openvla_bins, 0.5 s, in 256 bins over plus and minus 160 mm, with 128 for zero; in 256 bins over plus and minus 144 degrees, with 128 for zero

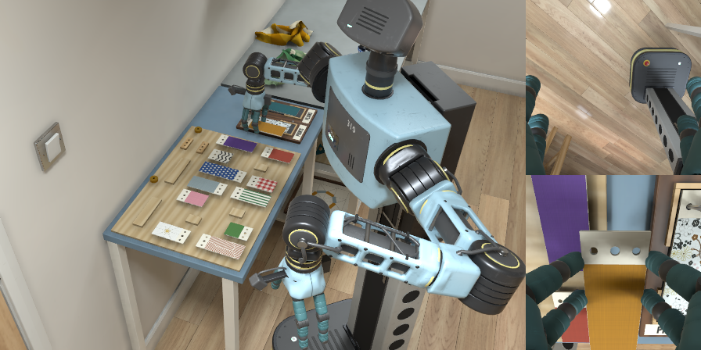R -27 -169 1994, -2 75 67, 34 -62 71, 45, tips 19 -29 131, 19 32 131, -19 31 131, -19 -30 131. L 63 238 1068, -2 74 67, -35 -63 69, 112, tips 19 66 131, 19 -66 131, -19 -66 131, -19 66 131. Base. Camera 1288, 2 -74 -67

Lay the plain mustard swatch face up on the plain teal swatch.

151 61 204 128 128 128 70 128 128 128 128 128 128 128 128 128 128 128 128 128 127 128 128 128 128 255 128 128 128 128 128 128 128 128 128 128 128 128 128 128 128
